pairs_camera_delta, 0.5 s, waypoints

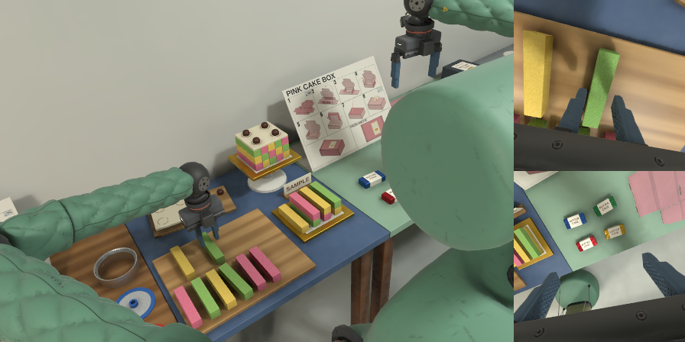R 433 -258 1136, 12 81 58, 93 -30 22, 110. L -135 189 1154, 13 81 57, 84 -40 37, 34. Camera 1642, -12 -81 -58

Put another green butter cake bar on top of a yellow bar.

R: position x=-1 y=+0 z=+0 | L: position x=+3 y=+26 z=+18 rotation rx=+0.3 ry=+0.1 rz=+0.6
